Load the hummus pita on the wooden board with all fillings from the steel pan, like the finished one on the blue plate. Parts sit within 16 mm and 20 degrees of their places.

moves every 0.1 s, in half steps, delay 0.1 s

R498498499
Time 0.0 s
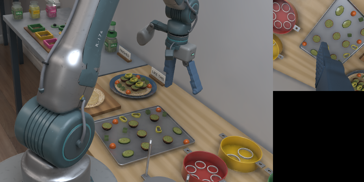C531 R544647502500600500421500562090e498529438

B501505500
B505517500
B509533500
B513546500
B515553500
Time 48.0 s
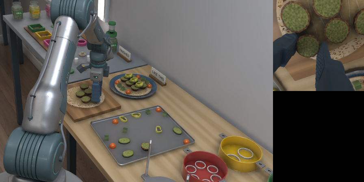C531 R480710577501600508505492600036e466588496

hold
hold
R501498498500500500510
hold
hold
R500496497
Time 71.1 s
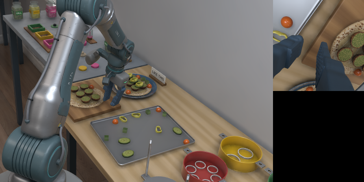C531 R494702552484598512421480559027e476576478

R520536453498488499500
R510522473
R504510488
R501502496500500500500
R498498499
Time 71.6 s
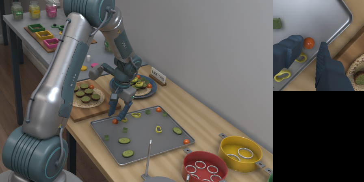C531 R498709544484598510418481553027e479577478

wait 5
R498498499
hold
hold
hold
R500508497
R500520497
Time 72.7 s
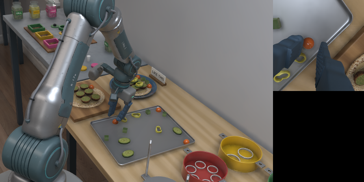C531 R498709544484598510417481553027e479577478

R500530497
R501528498
R501522496
R501514496
hold
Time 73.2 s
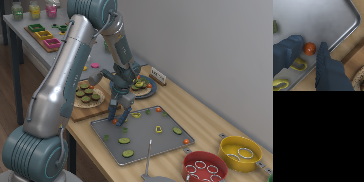C531 R498716544484598510417481553027e481580482

R501502498
hold
hold
R498500499500500500490
hold
hold
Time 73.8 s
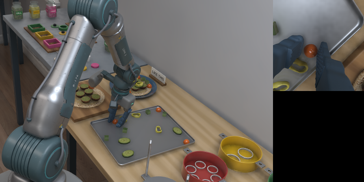C531 R498717544484598510417481553022e481580482

R500498497502500501494
hold
R500498497500500500500
R498496499
R498490499500500500507
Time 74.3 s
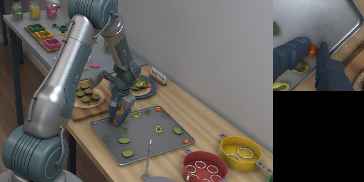C531 R498717544484598510418481553018e481580482

R500476497
R501458498
R495440504500502500500
R483426510500504500500
R463428522500508500500
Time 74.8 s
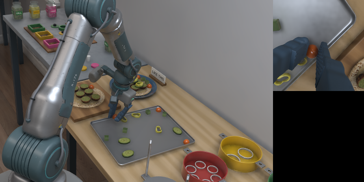C531 R497708544484598511418481554018e477575476

R441444539500512500500
R426468552500516500500
R419486559500516500500
R414496558500516503500
R414498558502516501500
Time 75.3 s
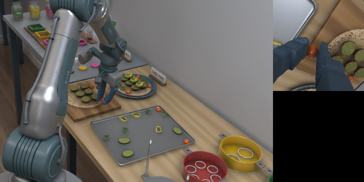C531 R481698556486598512425482563018e468574479

R414496558502516501500
R414496558502516501500
R417498558502516501500
R417504558502516501500
R422510554502516501500
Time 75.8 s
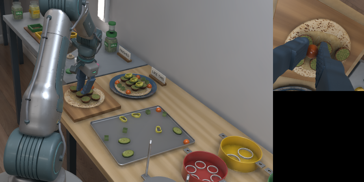C531 R459698572488598514435482574018e458579487

R431516546502516501500
R449516535502512501500
R466510522503508500500
R483506510502506501500
hold
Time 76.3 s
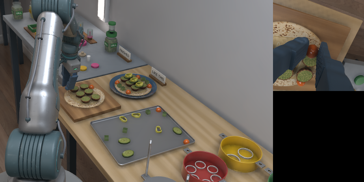C531 R445702582489598515443481580018e452584493

hold
hold
hold
R500510497501498498500
R498522496
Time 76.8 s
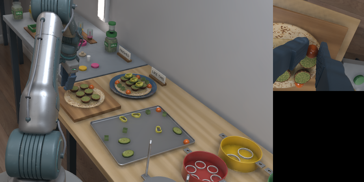C531 R445703582489598516444481581018e452585494

R499532494
R501530496
R501522498
R500514497
R500506497
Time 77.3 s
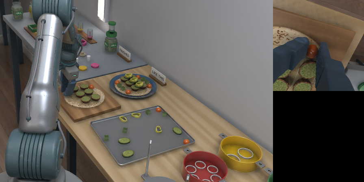C531 R445710582489598516444481580018e452587497

hold
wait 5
R501494496
hold
hold
R501498498
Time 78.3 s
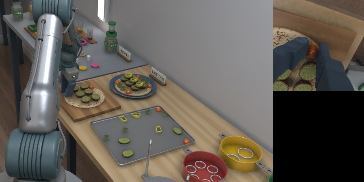C531 R445711581489598516444481580018e452587496

hold
R501498498500500500510
R500496497500500500509
hold
hold
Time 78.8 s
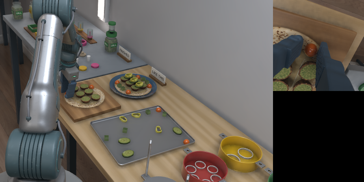C531 R445711581489598516444481580027e452587497

R500494497
R500490497
R500474500
R500452500
R506442495500504500500
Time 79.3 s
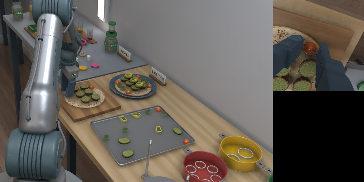C531 R445706582489598516444481580027e452586495

R520448487500512500500
R545466476500522500500
R572478467500530500500
R592488457500536500500
R601492451500538500500
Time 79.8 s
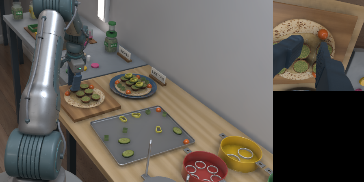C531 R458698576492598518461481590027e457579487

R604496451500538500500
R604498451498538499500
R604498451500538497500
R603498449500536497500
R603496449501536498500
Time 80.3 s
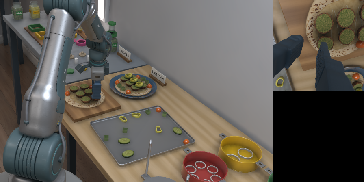C531 R484698564498598519493480598027e467575479

R604498451498538499500
R605498449498538499500
R604498451498538499500
R604496451500538497500
R604496451500538497500
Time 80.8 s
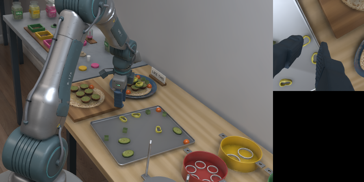C531 R511698552504598519525481595027e476573473

R604498451500538497500
R604498451498538499500
R604498451498538499500
R604498451500538497500
R603498449501538498500
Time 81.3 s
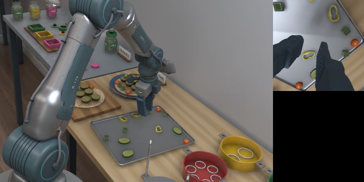C531 R537698539510598516555481581027e486574469

R603498449500538500500
R603504449498538499500
R603514452498536499500
R594528455500536497500
R583540459500536497500
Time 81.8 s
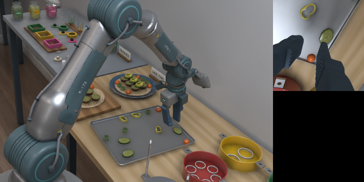C531 R563701527514598512579481559027e499579468

R561544468500530497500
R540536480498520499500
R520522490498510499500
R506508495500504497500
hold
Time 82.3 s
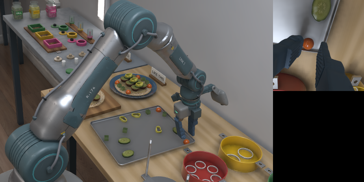C531 R573709522517598509587481545027e506585469

hold
R497498500
hold
hold
R496498502
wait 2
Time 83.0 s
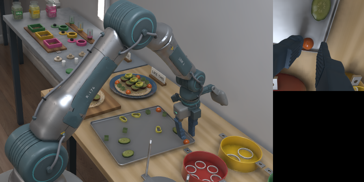C531 R573709522517598509587481545027e506585469

hold
R497508500
R496520499
R497530498
R498528499
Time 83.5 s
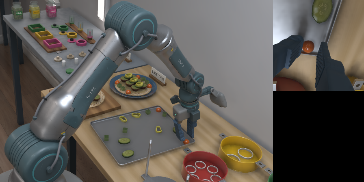C531 R573713522517598509587481545027e507586471

R497522498
R494514498
R495506496
hold
R498500499
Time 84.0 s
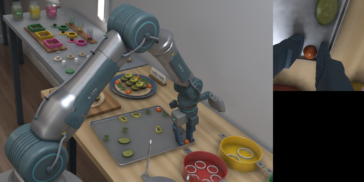C531 R573717522517598509587481545026e508588471

hold
hold
R498500499500500500490
hold
hold
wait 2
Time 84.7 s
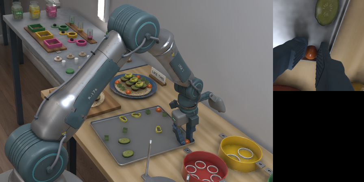C531 R573717522517598509587481545019e508588472

hold
R498496499500500500497
R498490499
R498478499
R497466500
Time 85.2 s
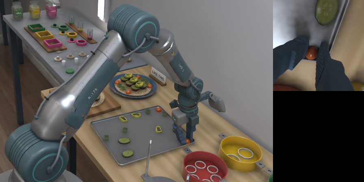C531 R573715522517598509587481545018e508587471

R490450503500498500500
R477430508500492500500
R452424517500484500500
R421438529500476500500
R400462537500470500500
